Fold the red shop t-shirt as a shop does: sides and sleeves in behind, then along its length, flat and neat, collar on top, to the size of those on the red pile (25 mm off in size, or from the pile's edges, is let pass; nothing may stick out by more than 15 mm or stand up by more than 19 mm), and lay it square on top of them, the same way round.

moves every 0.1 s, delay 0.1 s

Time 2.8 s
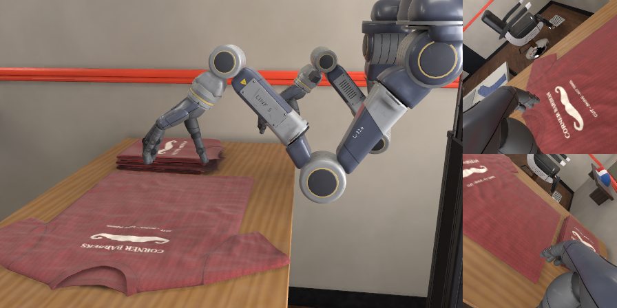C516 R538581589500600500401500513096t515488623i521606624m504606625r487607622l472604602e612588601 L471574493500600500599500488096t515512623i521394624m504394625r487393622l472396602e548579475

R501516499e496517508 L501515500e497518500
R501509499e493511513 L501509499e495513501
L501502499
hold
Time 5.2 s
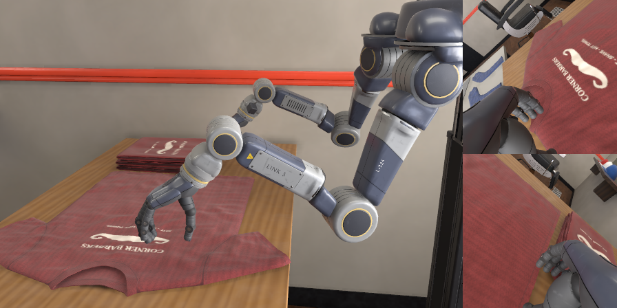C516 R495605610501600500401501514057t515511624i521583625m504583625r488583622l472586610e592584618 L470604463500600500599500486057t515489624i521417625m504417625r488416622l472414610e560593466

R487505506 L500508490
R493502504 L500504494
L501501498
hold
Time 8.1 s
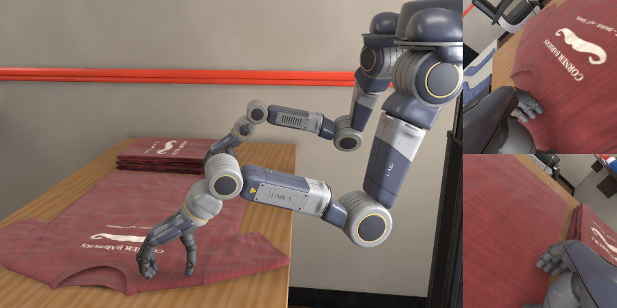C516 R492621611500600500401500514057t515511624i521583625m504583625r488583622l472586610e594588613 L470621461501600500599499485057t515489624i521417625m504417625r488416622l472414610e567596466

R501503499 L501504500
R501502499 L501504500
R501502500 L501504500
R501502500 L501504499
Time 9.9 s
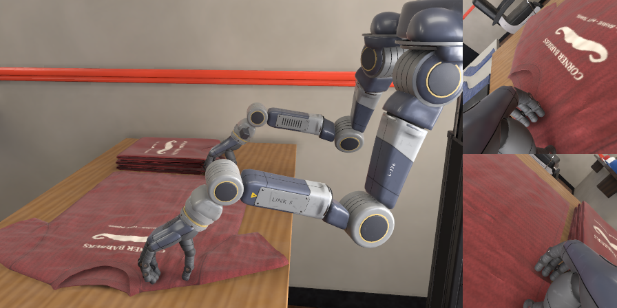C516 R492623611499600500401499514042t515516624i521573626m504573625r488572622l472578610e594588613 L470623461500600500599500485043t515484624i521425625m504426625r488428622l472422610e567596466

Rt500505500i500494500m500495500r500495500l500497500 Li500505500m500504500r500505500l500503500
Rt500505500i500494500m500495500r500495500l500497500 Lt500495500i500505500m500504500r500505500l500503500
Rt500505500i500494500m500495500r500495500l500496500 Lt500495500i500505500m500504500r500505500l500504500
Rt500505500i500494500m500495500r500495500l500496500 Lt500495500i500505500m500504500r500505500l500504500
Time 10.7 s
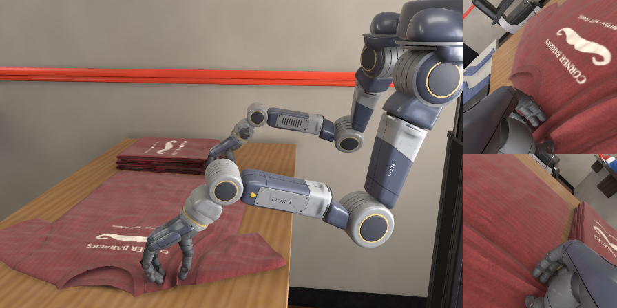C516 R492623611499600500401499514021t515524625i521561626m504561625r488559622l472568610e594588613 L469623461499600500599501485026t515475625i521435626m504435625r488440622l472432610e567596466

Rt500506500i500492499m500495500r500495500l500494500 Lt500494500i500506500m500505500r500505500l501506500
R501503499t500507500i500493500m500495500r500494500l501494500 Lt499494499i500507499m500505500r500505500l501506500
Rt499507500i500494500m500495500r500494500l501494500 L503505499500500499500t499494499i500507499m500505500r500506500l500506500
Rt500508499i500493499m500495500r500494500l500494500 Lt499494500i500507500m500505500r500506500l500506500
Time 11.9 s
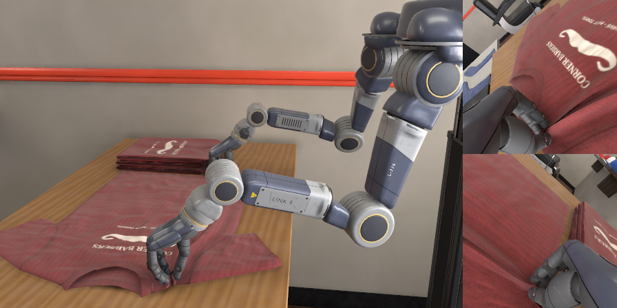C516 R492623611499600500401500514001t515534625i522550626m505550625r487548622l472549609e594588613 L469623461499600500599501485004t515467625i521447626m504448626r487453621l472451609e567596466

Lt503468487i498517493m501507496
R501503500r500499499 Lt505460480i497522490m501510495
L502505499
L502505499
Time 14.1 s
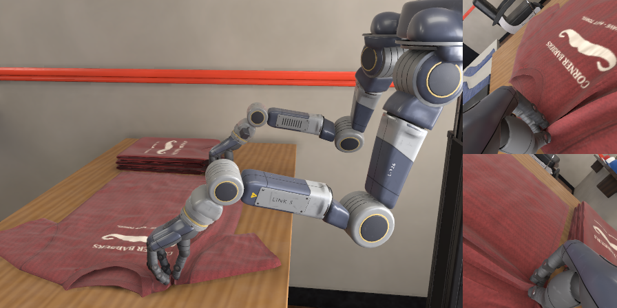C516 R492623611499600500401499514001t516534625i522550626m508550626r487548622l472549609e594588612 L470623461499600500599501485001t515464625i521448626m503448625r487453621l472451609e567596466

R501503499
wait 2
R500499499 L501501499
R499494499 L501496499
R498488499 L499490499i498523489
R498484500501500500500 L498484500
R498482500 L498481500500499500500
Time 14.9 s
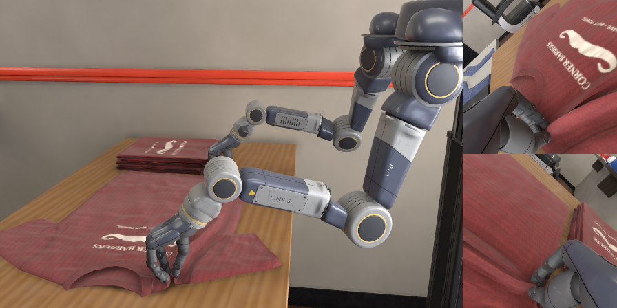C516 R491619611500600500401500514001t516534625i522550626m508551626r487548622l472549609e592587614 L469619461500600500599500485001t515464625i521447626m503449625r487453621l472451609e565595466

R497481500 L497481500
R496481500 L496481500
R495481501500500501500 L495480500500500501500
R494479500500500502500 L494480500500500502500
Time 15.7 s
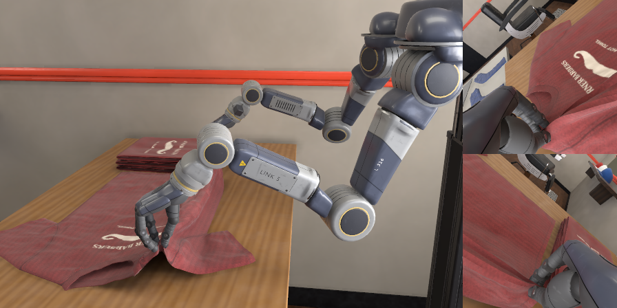C516 R485602611496600501401496514001t516534625i522550626m509551626r487548622l472549609e585580620 L463603462496600501599504486001t515464625i521447626m503448625r487453621l472451609e556591465

R489477502500500503500 L489477501500500503500
R488477502500500504500 L488477501501500503500
R487477502501500504500 L486477501501500503500
R485477501501500503500 L485477501500500504500
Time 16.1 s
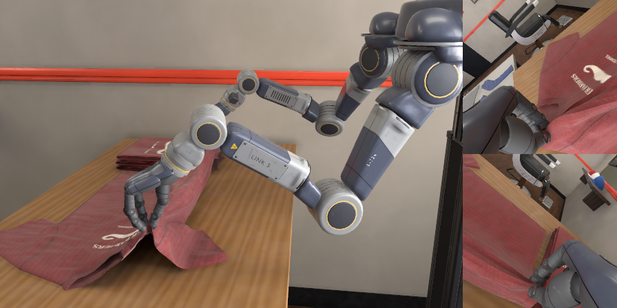C516 R480593612491600501401491514001t516534625i522550626m509551626r487548622l472549609e579576623 L458593463492600501599508486001t515464625i521447626m503448625r487453621l472451609e549587465

R484477502500500503500 L485478501500500504500
R484478502500500504500 L484479502501500503500
R484478503501500504500e486485505 L483479502501500503500
R483479502501500504500e485483505 L482479502500500504500
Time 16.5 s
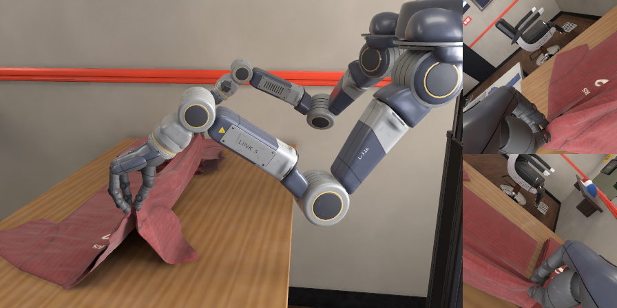C516 R472583613486599502402486514001t516535625i522550626m509551626r487548622l472549609e573569624 L450584464487599502598513486001t515464625i521447626m503448625r487453621l472451609e542581465

R482481502500500503500 L482480502500500504500
R482482502500500503500 L482482502501500503500
R482482503501500503500 L482483502501500503500
R483483503501500503500 L482484502500500503500
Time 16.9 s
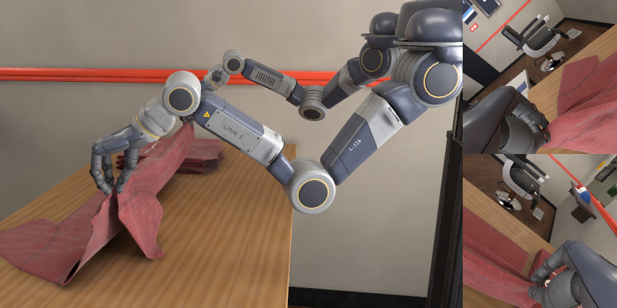C516 R463575614482598503403482514001t516535625i522550626m509551626r487548622l472549609e566563625 L441575465482598503597518486001t515463625i521447626m503448625r487453621l472451609e536575465

R483484503500500504500 L483485502500500503500
R484486503500500503500 L483486502500500503500
R484487502501500503500 L484487502500500503500
R485488502 L485488501500500503500
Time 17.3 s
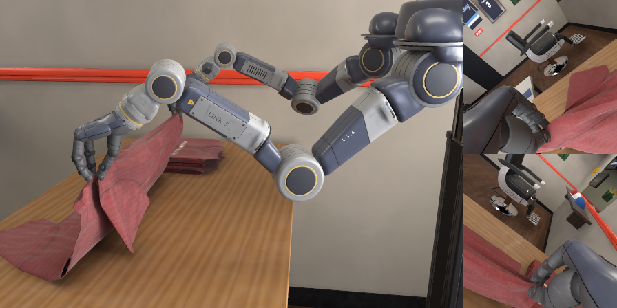C516 R455568616478598503403478514001t516535625i522550626m509551626r487548622l472549609e561558624 L433569466479598503597522486001t515463625i521447626m503448625r487453621l472451609e531568465

R487490502500500502500 L487490501
R489491502500500502500 L489492501501500502500
R491493502501500502500 L491493501
L495495500
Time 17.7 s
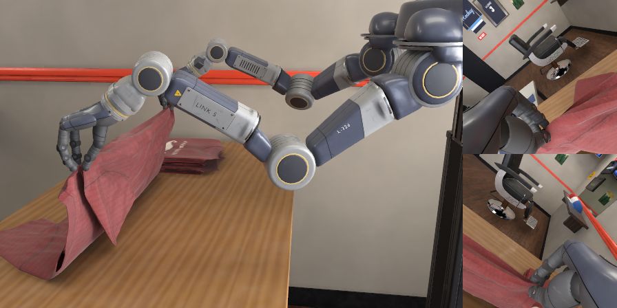C516 R449565617476597504404475514001t516535625i522550626m509551626r487548622l472549609e557554623 L426566467476597504596524486001t515463625i521447626m503448625r487453621l472451609e528564465

R500498499
hold
hold
R501499500
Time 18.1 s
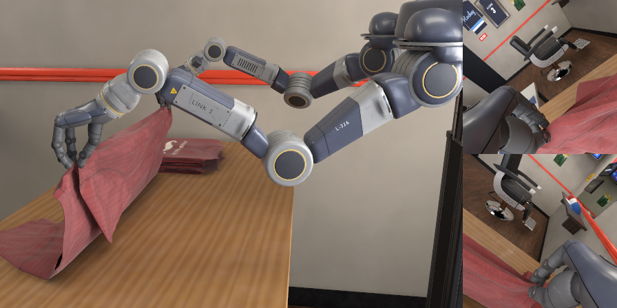C516 R448564617475597504404474513001t516535625i522550626m509551626r487548622l472549609e557554622 L425565467476597504596525486001t515463625i521447626m503448625r487453621l472451609e528563465

hold
L502499499
hold
hold
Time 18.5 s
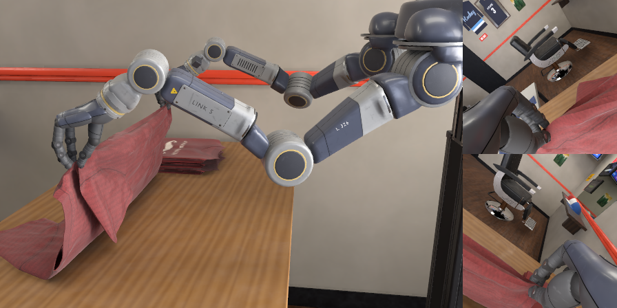C516 R448564617475597504404474513001t516535625i522550626m509551626r487548622l472549609e557554622 L425565467476597504596525486001t515463625i521447626m503448625r487453621l472451609e528563465

hold
hold
hold
hold
hold
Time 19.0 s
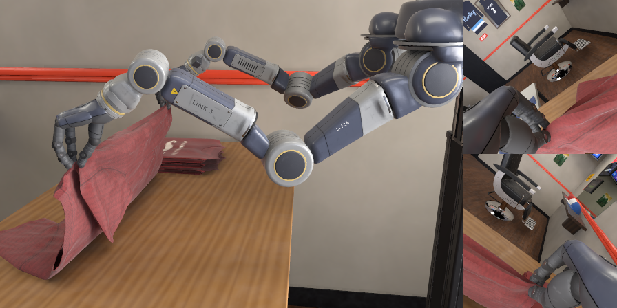C516 R448564617475597504404474514001t516535625i522550626m509551626r487548622l472549609e557554622 L426565467476597504596525486001t515463625i521447626m503448625r487453621l472451609e528563465

hold
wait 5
R505500499 L505501499
R509502499 L509502498
R511503499 L511503498
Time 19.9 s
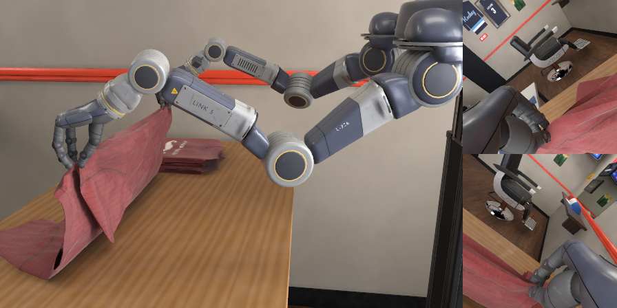C516 R449564617475597504404474514001t516535625i522550626m509551626r487548622l472549609e558555623 L427565467476597504596525486001t515463625i521447626m503448625r487453621l472451609e529565465

R512502498 L512502498
R513503498 L513503498
R513505498e508505504 L513504498500500501500
R514506498499500500500 L514506498
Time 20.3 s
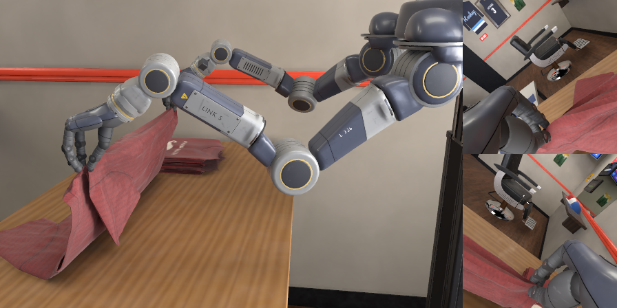C516 R454566616474597504404474514001t516535625i522550626m509551626r487548622l472549609e562559624 L431567466475597504596525486001t515463625i521446626m503448625r487453621l472451609e532570465

R515506498 L515506497
R515506499 L516506497
R516507498 L517506497
R517508498 L517507498
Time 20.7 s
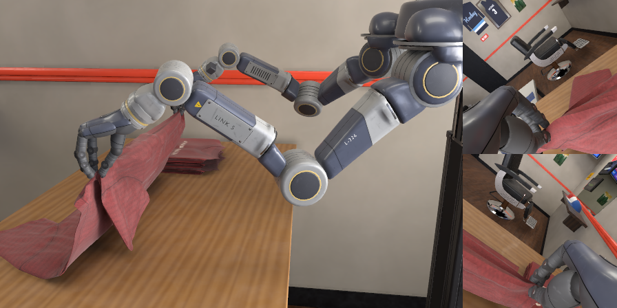C516 R460569616474597503404474514001t516535625i522550626m509551626r487548622l472549609e567563625 L438570465474597504596526486001t515463625i521446626m503448625r487453621l472451609e536575465

R517509498 L517508498
R517509498 L517509497500500501500
R517509497 L517510497
R517511497500500501500 L517512497
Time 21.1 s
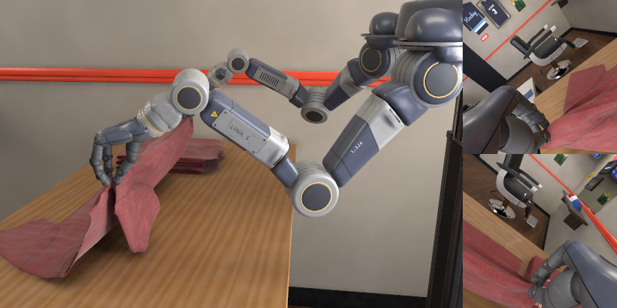C516 R467574615474597503404474514001t516535625i522550626m509551626r487548622l472549609e573569625 L445574464474596504595527486001t515463625i521446626m503448625r487453621l472451609e542581465

R517512497 L517512497500500501500
R517513498500500501500e517513497 L517513498
R517514498e518513497 L517514498
R518515498500500501500 L517515497500500501500
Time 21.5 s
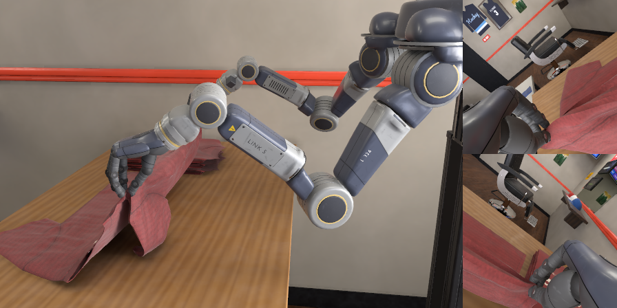C516 R475580614473596504405473514001t516535625i522550626m509551626r487548622l472549609e581576623 L453581463473596504595528486001t515463625i521446626m503448625r487453621l472451609e550587465

R517516498 L517516497
R517516497501500501500 L517516497501500501500
R517516497 L517517497
R517516498500500501500 L517517497500500501500
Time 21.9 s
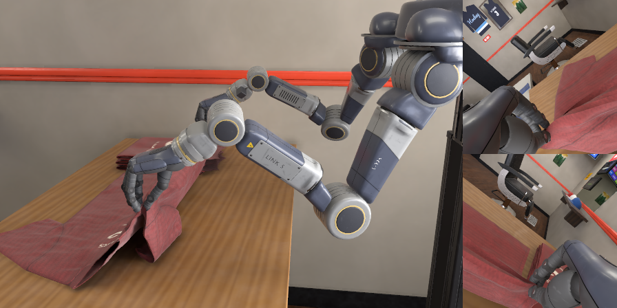C516 R482588613471596504405471514001t516535625i522550626m509551626r487548622l472549609e590583618 L460588462471596504595529487001t515463625i521446626m503448625r487453621l472451609e560593466

R517517498 L517517498500500501500
R517516498500500501500 L517516498500500501500
R518516497500500502500 L517516497500500501500
R517516497 L517516497500500502500
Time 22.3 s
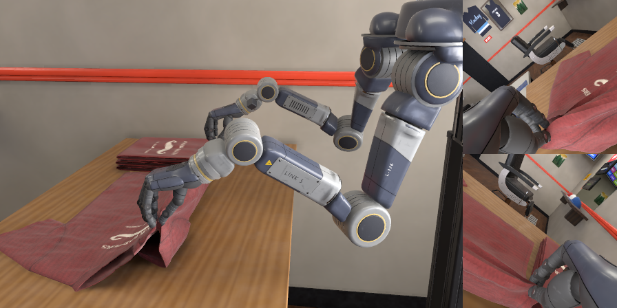C516 R489595612469595504406469514001t516535625i522551626m509551626r487548622l472549609e599590610 L467595461469595504594531487001t515463625i521446627m503448625r487453621l472451609e570597467

R517516497500499501500e520511480 L517516498501500502500
R517515498501499502500e520511478 L516516498500500502500
R516516498501500502500 L516516498500500502500m501511495
R516516498500500502500 L516516498
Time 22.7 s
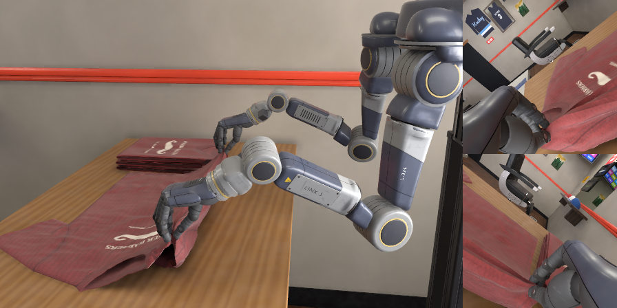C516 R495602611467594505407467513001t516535625i522551626m509551626r487548622l472549609e607596599 L473602461467594504593534487001t515463625i521446627m503448625r487453621l472451609e581600468

R516515498 L516515497501500501500
R516514498500500501500 L515515497501500502500
R515513498500500502500 L515514498500500502500
R515511498501500502500 L515513498500500502500
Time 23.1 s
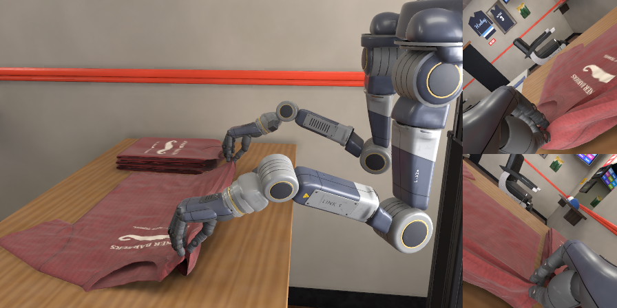C516 R502609610464593504408464514001t516535625i522551626m509551626r487548622l472549609e611600580 L480609460464593505592536487001t515463625i521446627m501449625r487453621l472451609e591601469

R515511497501500502500e486500437 L515512498
R515511497e488496449 L515511498500500501500
R515512497500500501500e495494464 L515510498500500502500
R515509500e499494473 L514509498
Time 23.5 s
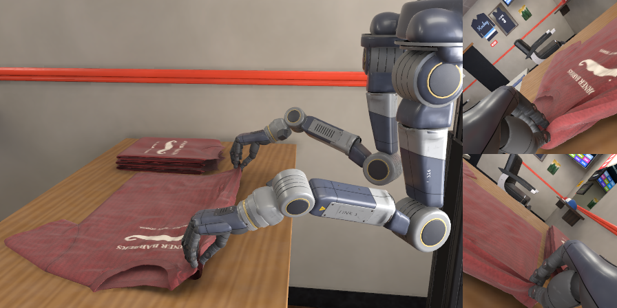C516 R508614609462592505409462514001t516535625i522551626m509551626r487548622l472549609e607599557 L486615459462592505591539487001t515463625i521446627m501449625r487453621l472451609e600600470

R515509499501500501500e499494477 L514509499500500502500
R513508499501500501500 L513508499
R512507498500499502500 L512507498501500501500
R512506499 L511506498501500501500
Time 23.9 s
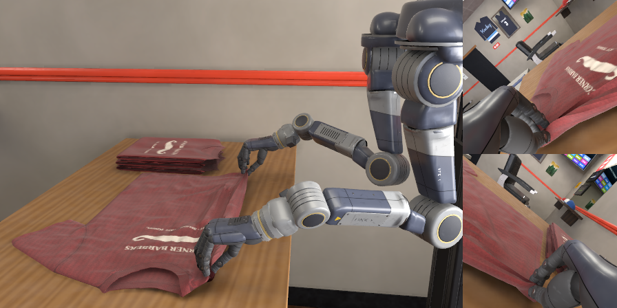C516 R514618609460591506410460513001t516535625i522551626m509551626r487548622l472549609e606596547 L492618458460591506590541487001t515463625i521446627m501449626r487453621l472451609e607599472

R511506499500500501500 L511506499500500501500
R509504499 L510504499500500502500
R508503499 L508503499
R505502499500500501500 L505502499
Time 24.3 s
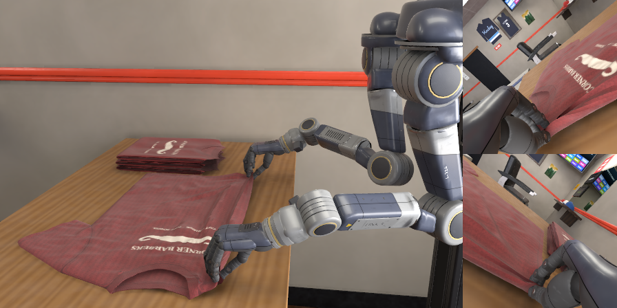C516 R518620608459591506410459513001t516535625i522551626m509551626r487548622l472549609e606594543 L495621458458591506590542487001t515463625i521446627m501449626r487453621l472451609e612598473

R502501500 L502500500
hold
hold
hold
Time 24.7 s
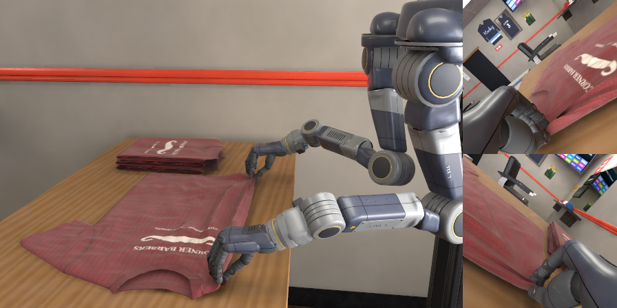C516 R518620608458591506410458513001t516535625i522551626m509551626r487548622l472549609e606594542 L496621458458591506590542487001t515463625i521446627m501449626r487453621l472451609e612598473

hold
hold
L501500501
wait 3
R502499500t503534484i497481491m496490494r500501500l500503501 Lt504466484i498521491m503508496r500498501l500498501
R502499500500500499500t501516493i499499498m496501497r499511501l498511502 L502499500500500499500t502485494i499506497m502497498r499488501l498490501
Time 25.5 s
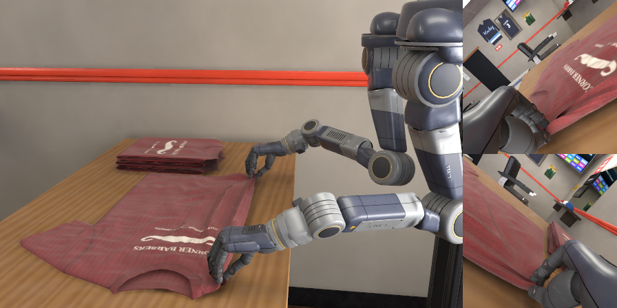C516 R518620608458591506410458513001t516535625i522551626m508552626r487548622l472549609e606594542 L496621458458591506590542487001t515463625i521446627m502449626r487453622l472451609e612598473

R502499500500500498500t500494499i499513500m497515499r500521500l499522501 L503498500500500498500t500508500i500488500m501487500r499479501l499478501
R503499501500500498500t500485500i499515499m499522501r500522500l500523500 L503498499499500498500t500517500i500483499m501485499r499478500l500477500
R503498501500500498500t500481501i499519499m499519500r501514499l502515499 L503498499499500498500t500519500i500482499m502484500r501486499l502485499
R503498500500500498500t500488501i500513500m499509500r501507499l502507499 L503498500500500498500t500512500i500489499m501489500r501493499l502493499
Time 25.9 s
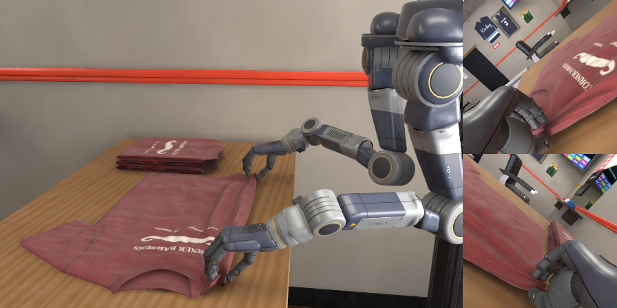C516 R519620608461592506409461513030t515524624i521567625m504572626r487571622l472573610e606594543 L497620458461592505591539487029t515476625i521431626m504433625r487430622l471427610e612598473

R503499500500500498500t500496500i500506500m500501499l501502499 L503498500500500498500t500503500i500496500
R503499499499500498500r500501500 L503498500500500498500m500499500
R503499500499500498500t500501500i500499500 L503498500500500498500i500501500
R503499500500500498500 L503498499499500498500
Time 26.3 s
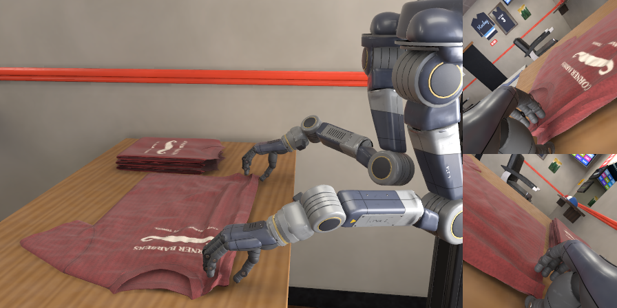C516 R520620608464593505408464514038t515520624i521573625m504573625r488573621l473575609e606595543 L498620458464593505592537487037t515479625i521427626m504427625r487427622l472425610e612598473

L503498499499500498500
R502499499500500499500
L501499500500500499500
R501499500
